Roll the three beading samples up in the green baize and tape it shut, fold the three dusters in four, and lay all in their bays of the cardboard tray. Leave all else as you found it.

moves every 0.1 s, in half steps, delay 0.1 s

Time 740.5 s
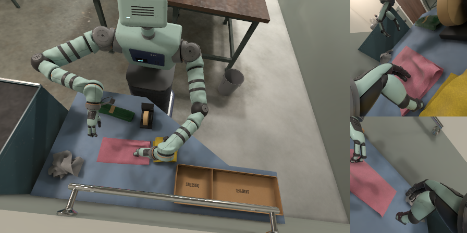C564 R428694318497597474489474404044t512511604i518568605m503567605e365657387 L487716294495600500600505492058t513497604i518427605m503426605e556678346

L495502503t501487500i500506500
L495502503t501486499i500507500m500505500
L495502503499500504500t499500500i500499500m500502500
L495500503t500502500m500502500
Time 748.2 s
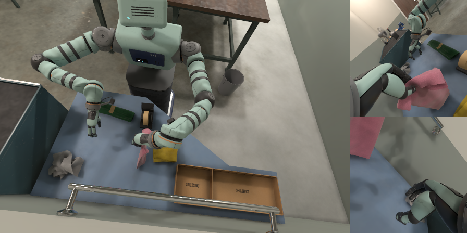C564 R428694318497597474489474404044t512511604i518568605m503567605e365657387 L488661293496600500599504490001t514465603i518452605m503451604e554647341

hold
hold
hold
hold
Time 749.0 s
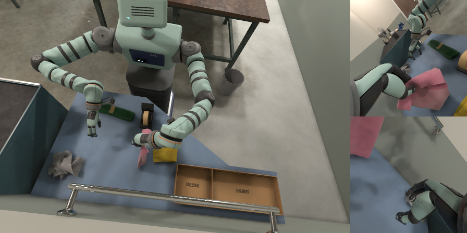C564 R428694318497597474489474404044t512511604i518568605m503567605e365657387 L488661293496600500599504490001t514465603i518452605m503451604e554647341

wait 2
L522488501504502501500
L544480497505502503500
L544482497509502504500
L531494499511504507500
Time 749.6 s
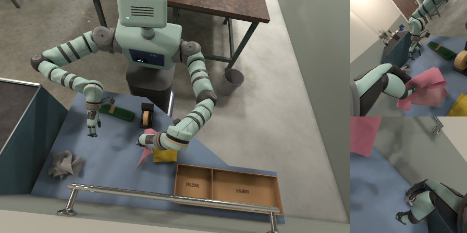C564 R428694318497597474489474404044t512511604i518568605m503567605e365657387 L494659293495600503599506489001t514465603i518452605m503451604e556646341

L498518502508502510500
L468538507506500512500
L457540509504500511500
L453536508502500511500
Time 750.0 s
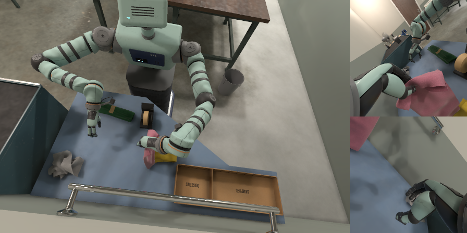C564 R428694318497597474489474404044t512511604i518568605m503567605e365657387 L491664293487599510598514488001t514465603i518452605m503451604e555649341

L451532510502500511500
L451530510500500508500
L453532510499500506500
L455534508499500506500
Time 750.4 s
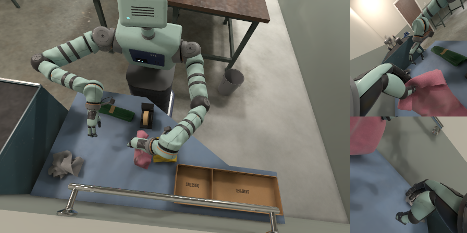C564 R428694318497597474489474404044t512511604i518568605m503567605e365657387 L480672294481598511597520488001t514465603i518452605m503451604e551656341

L455536508499500506500
L455538508
L457538509497498503500
L455536508e473516502
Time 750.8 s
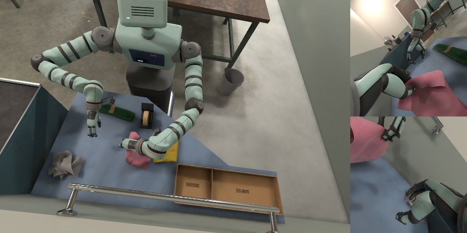C564 R428694318497597474489474404044t512511604i518568605m503567605e365657387 L469682296478597510597523488001t514465603i518452605m503451604e545662341

L455534508
L455534508498500502500
L455534508
L457532509
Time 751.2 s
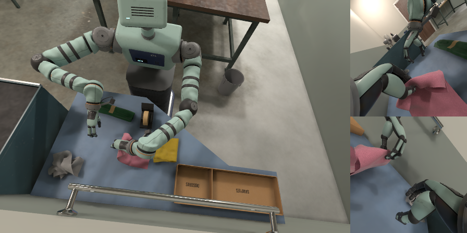C564 R428694318497597474489474404044t512511604i518568605m503567605e365657387 L459690297477597509596524488001t514465603i518452605m503451604e539666342

L465526509
L478516507
L491506504
hold
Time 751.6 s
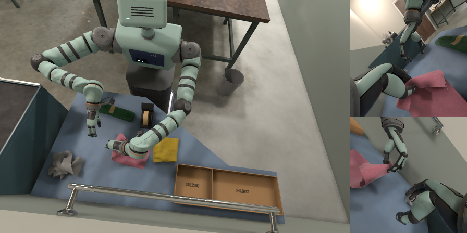C564 R428694318497597474489474404044t512511604i518568605m503567605e365657387 L452696298477597509596524488001t514465603i518452605m503451604e532668343

hold
L503496505498500500500
hold
L508498502
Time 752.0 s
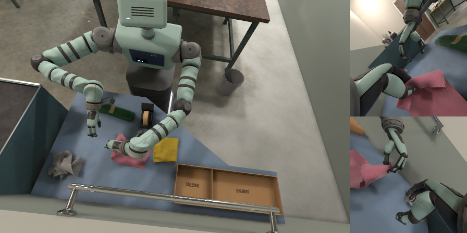C564 R428694318497597474489474404044t512511604i518568605m503567605e365657387 L452696298477597508596524488001t514465603i518452605m503451604e532668343

L517502498498500500500
L526506495497502497500
L534512493497502493500
L538516494496502491500
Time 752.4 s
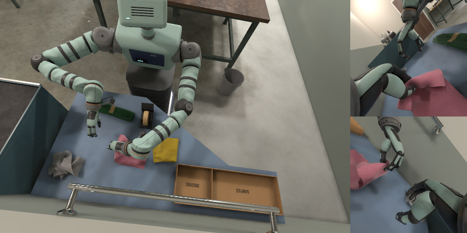C564 R428694318497597474489474404044t512511604i518568605m503567605e365657387 L455698297479597507597522487001t514465603i518452605m503451604e534669343

L536520496496502491500
L536522496496502491500
L536524496496502491500
L536522496496502489500
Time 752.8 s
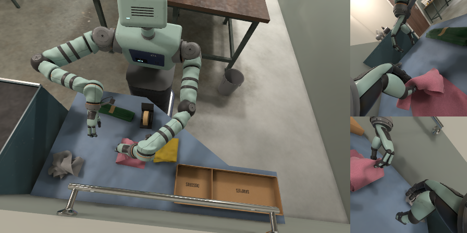C564 R428694318497597474489474404044t512511604i518568605m503567605e365657387 L463703295486599504598515485001t514465603i518452605m503451604e538670343

L536520496496502489500
L536522496496502491500
L536522496496502491500
L538518494498502491500
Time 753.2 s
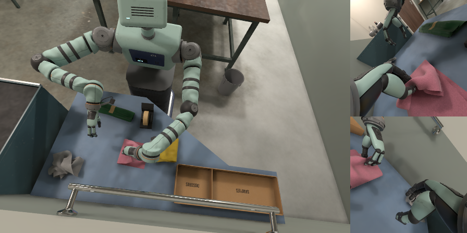C564 R428694318497597474489474404044t512511604i518568605m503567605e365657387 L471709293493600501598507483001t514465603i518452605m503451604e541672343

L538516494498500491500
L534514495498500491500
L525508497
L516502500500500498500
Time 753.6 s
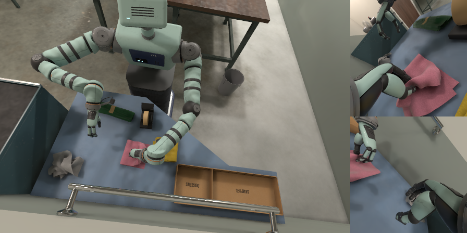C564 R428694318497597474489474404044t512511604i518568605m503567605e365657387 L479713291499600500598500482001t514465603i518452605m503451604e544673343

hold
hold
hold
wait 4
L501490504497500493500
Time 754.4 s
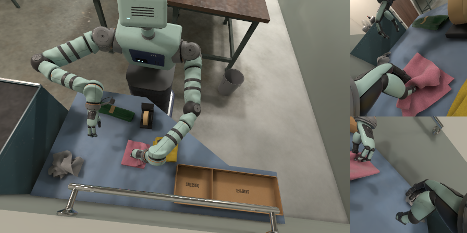C564 R428694318497597474489474404044t512511604i518568605m503567605e365657387 L480714291500600500598500482001t514465603i518452605m503451604e545673343

L502484502497500485500
L502478502497500479500
L501472504495500474500
L501470504494500470500
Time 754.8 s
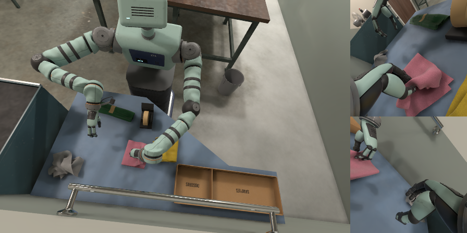C564 R428694318497597474489474404044t512511604i518568605m503567605e365657387 L481711291513599498598487483001t514465603i518452605m503451604e543669342

L500472502494500470500
L500476502495500476500
L501482504497500485500
hold
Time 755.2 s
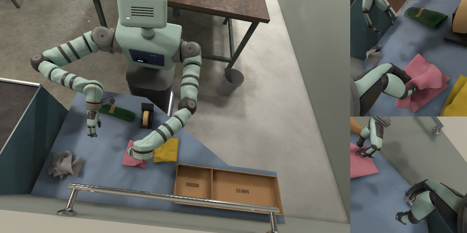C564 R428694318497597474489474404044t512511604i518568605m503567605e365657387 L481706291532595494593468483001t514465603i518452605m503451604e537662341

L503496503498500498500
hold
L501496504
hold
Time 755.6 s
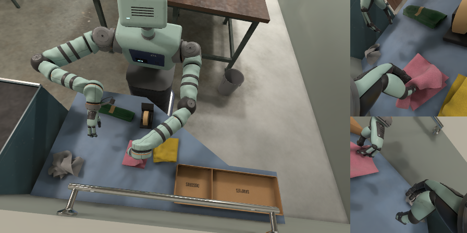C564 R428694318497597474489474404044t512511604i518568605m503567605e365657387 L481705291534594494592466484001t514465603i518452605m503451604e536661341

hold
L502500502
L500506502
L499510504
L497510503
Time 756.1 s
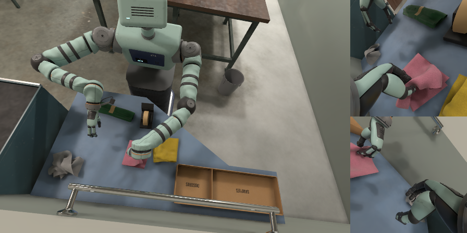C564 R428694318497597474489474404044t512511604i518568605m503567605e365657387 L481706291534594494592466484001t514466603i518452605m503451604e536661341

L496510501
L498510502500500502500
L498510502501500504500
L496510501501500506500
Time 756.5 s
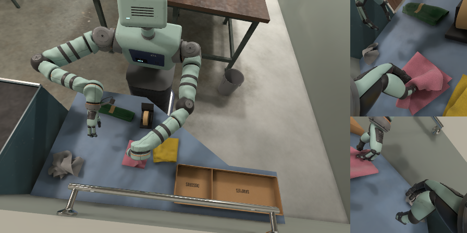C564 R428694318497597474489474404044t512511604i518568605m503567605e365657387 L480709290533594494593466484001t514466603i518452605m503451604e534663342

L494510501501500506500
L494510501501500506500
L496506501501500506500
L498502502
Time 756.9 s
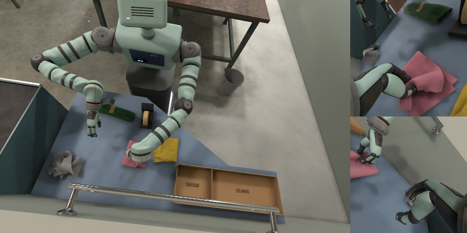C564 R428694318497597474489474404044t512511604i518568605m503567605e365657387 L478712290529596495594470483001t514465603i518452605m503451604e533665342

L499500504500500502500
hold
hold
hold
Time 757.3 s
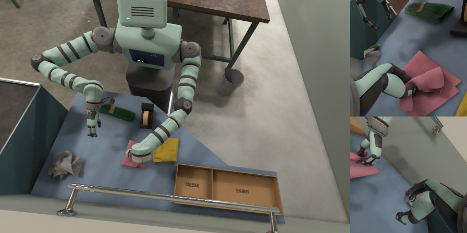C564 R428694318497597474489474404044t512511604i518568605m503567605e365657387 L477713290527596495595472483001t514465603i518452605m503451604e532665342

hold
L505498503
hold
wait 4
L505496503500500502500
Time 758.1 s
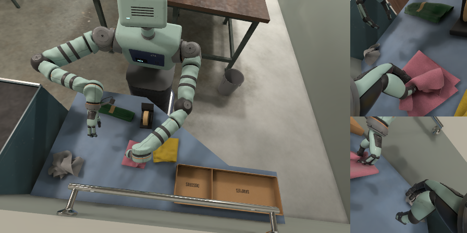C564 R428694318497597474489474404044t512511604i518568605m503567605e365657387 L477713290527596495595472483001t514465603i518452605m503451604e533665342

L508496502t500493498i499507498m500502500
L508496502t500501500i500500499m500498501
L508496502502500502500t499507501i500496500m500497501
L507496504t500508501m500497501
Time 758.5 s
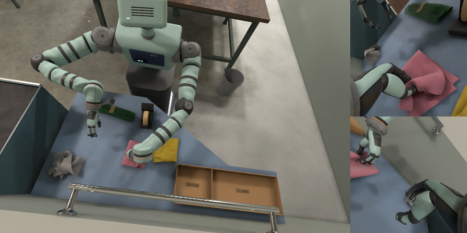C564 R428694318497597474489474404044t512511604i518568605m503567605e365657387 L478713290526596495595473483003t513467603i518452605m503451605e534665342

L507496504500500502500t500510501i500493501m500495500
L508496502500500502500t500505501i500496501m500497501
L508496502t500505500i500495500m500495500
L507494504500500502500t500502500i500498500m500497500
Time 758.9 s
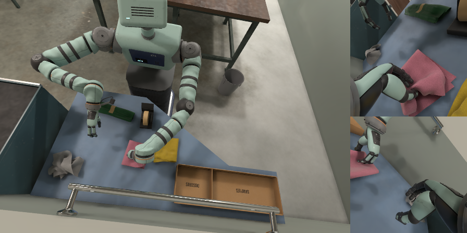C564 R428694318497597474489474404044t512511604i518568605m503567605e365657387 L480713289525597495595475483018t513476605i518445605m503446605e535666342

L507494504499500504500t500505500i500495500m500495500
L510496502t500502500i500498500m500498500
L510496502502500502500t500506500i500495500m500495500
L508496502502500502500t500502500i500498500m500498500
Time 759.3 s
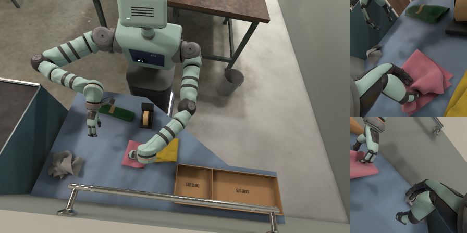C564 R428694318497597474489474404044t512511604i518568605m503567605e365657387 L481713289523597495596476483025t513480604i518442605m503442605e537666342

L508496502501500504500t500506500i500494500m500494500
L510494502t500502500i500498500m500498500
L510494502500500502500t500507500i500494500m500494500e504494499
L508496502499500504500t500502500i500498500m500498500
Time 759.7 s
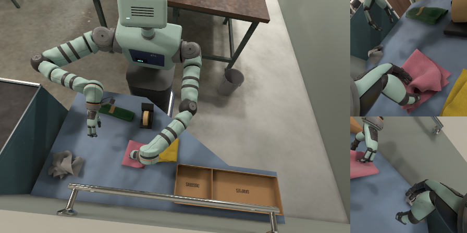C564 R428694318497597474489474404044t512511604i518568605m503567605e365657387 L482712289521598496596479483035t513484604i518437605m503437605e539667342

L508494502501500504500t500507500i500494500m500494500
L510494502t500502500i500498500m500498500
L510494502500500502500t500507500i500494500m500494500
L507494504499498504500t500502500i500498500m500498500
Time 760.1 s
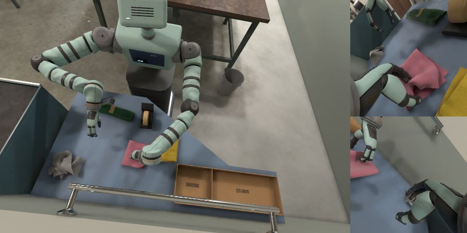C564 R428694318497597474489474404044t512511604i518568605m503567605e365657387 L484712289519598497597481483045t512489605i518432605m503432605e541666342

L507490504500494508500t500505500i500495500m500495500
L509482506502490511500t500502500i500498500m500498500
L510468508501486513500t500504500i500496500m500496500
L510454512501482515500
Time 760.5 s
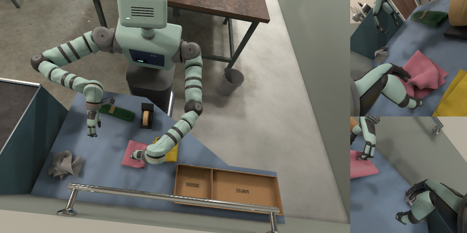C564 R428694318497597474489474404044t512511604i518568605m503567605e365657387 L485709289513599498599487488054t512494605i518428605m503427605e546667342

L510442519501482515500
L510438519501482513500t500502500i500499500m500498500
L509448516502486511500i500499500m500499500
L506462512502490509500
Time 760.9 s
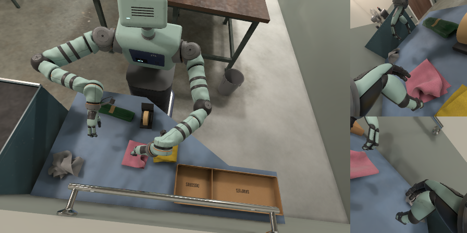C564 R428694318497597474489474404044t512511604i518568605m503567605e365657387 L487697292503600499600497502059t512496605i518425605m503425605e557666343

L503480507
hold
hold
hold
L502496502
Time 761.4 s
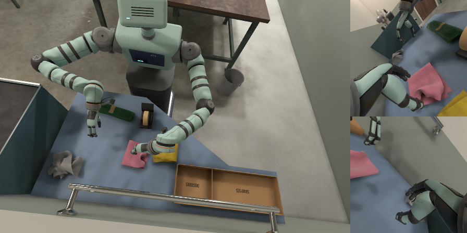C564 R428694318497597474489474404044t512511604i518568605m503567605e365657387 L487694293500600500600500505060t512497605i518425605m503424605e560665343

hold
L500496500
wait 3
R502496500 L503496503
R506496499 L507496504 B500499498
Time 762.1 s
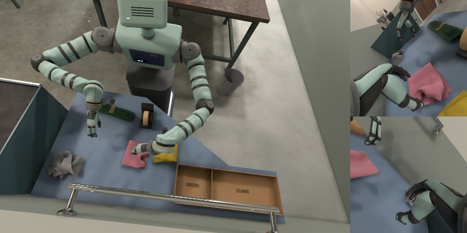C564 R428694318497597474489474404044t512511604i518568605m503567605e365657387 L487694293500600500600500505060t512497605i518425605m503424605e559665343

R513496499 L514496503500498500500 B500499496
R515498497500498500500 L518496502 B500498494
R522498495500496500500 L524498501500496500500 B500497492
R526496494500496500500 L528498502500496500500 B500497490
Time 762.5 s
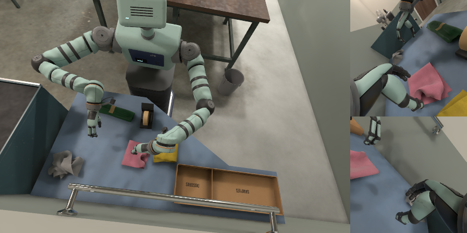C564 R428694317497597474489474404044t512511604i518568605m503567605e366658386 L487694293500600500600500505060t512497605i518425605m503424605e560665343

R529496490500496500500 L534496502500496500500 B500497488
R535496489500494500500e523502472 L541496501500494500500 B500496486
R539496488500494500500 L545496502500494500500 B500495484
R542496487500494500500 L547496500500494500500 B499495483
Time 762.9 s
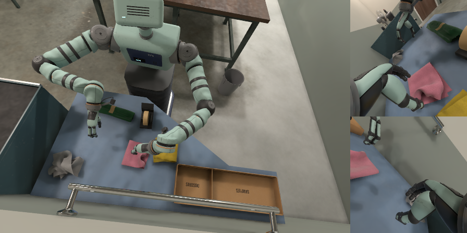C564 R429694317497597475489475404044t512511604i518568605m503567605e366659386 L487694293500600500600500505060t512497605i518425605m503424605e561665342

R544498487500492500500 L551498501500492500500 B499495482
R550496487498492500500 L555496502500492500500 B500494481
R553496485498492500500 L559496501500492500500 B500494479
R553498483500490500500 L559498501500492500500 B500494478
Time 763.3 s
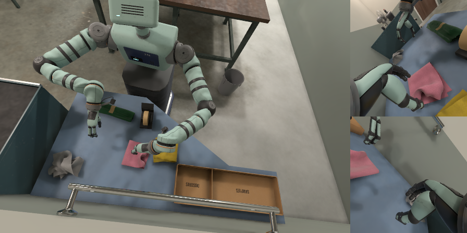C564 R429694317497597475488475404044t512511604i518568605m503567605e366661386 L487694293500600500600500505060t512497605i518425605m503424605e561665342

R555496484500490500500 L561498501500492500500 B500493478
R555496484498492500500 L563496502500490500500 B499493478
R557496484498492500500 L563496502500490498500 B499493477
R559496484500490500500 L565496502500492498500 B500493476
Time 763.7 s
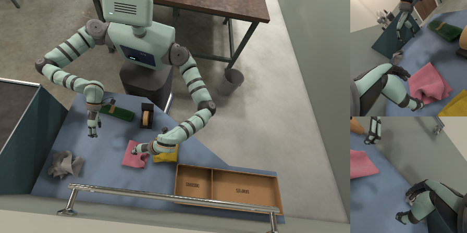C564 R428694317496597475488475404044t512511604i518568605m503567605e367662387 L487694293499600499600501506060t512497605i518425605m503424605e562665342

R557498484500490498500e539500472 L566498500502492500500 B500493477
R555498482498490498500 L564498500502490500500 B500494477
R555496484498490500500 L563496502500490500500 B500494477
R554496486498492500500 L561496501500492500500 B499493478
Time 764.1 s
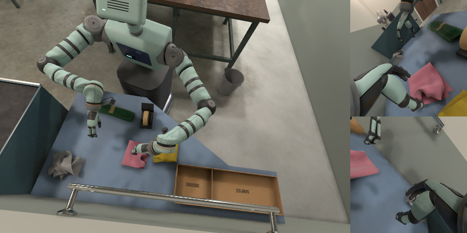C564 R428694317497597475488475404044t512511604i518568605m503567605e368663389 L487694293499600500600501505060t512497605i518425605m503424605e561663343

R551496485498492500500 L557496502500492498500 B499493479
R546496486500492500500 L554496504500492498500 B500494480
R544496487500492500500 L553498502500492500500 B500495481
R544496487498492500500 L549498499500494500500 B500495482
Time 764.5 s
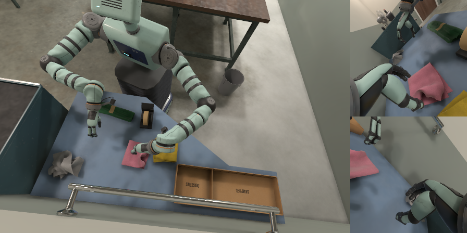C564 R428694318496597475488475404044t512511604i518568605m503567605e370663392 L487694293500600500600500505060t512497605i518425605m503424605e560660344

R541496489498494500500 L545496502500494500500e523484515 B500495484
R533496489500494500500e526496483 L540496503500494498500 B500495486
R530496492500494500500e523494487 L534496504500496498500 B499496487
R528496494498496498500 L530496503500496500500 B499497488
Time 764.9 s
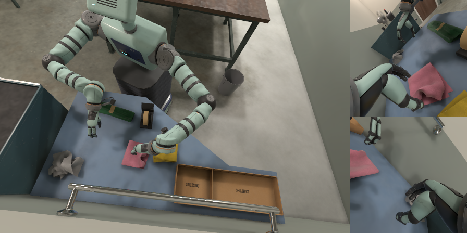C564 R428694317496597475488475404044t512511604i518568605m503567605e371663394 L487694293500600500600500505060t512497605i518425605m503424605e559657345

R522496495498496500500 L526496502500496500500 B500497490
R517498496500496500500 L520496500 B500498493
R511498498 L512498501500498500500 B500499495
R508496502 L510498502500498500500 B500499497
